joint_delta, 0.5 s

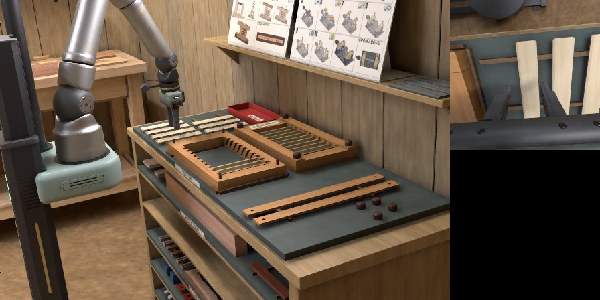R joints -32 21 -7 129 3 31 22, 390 158 78, 0 -2 -100, 0 100 -2, 44. Torso joints 480. Base. Camera -214 -1687 640, 37 87 -33, 91 -42 -8

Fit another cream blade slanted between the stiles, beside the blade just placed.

R508507512498515492490500 B500500500
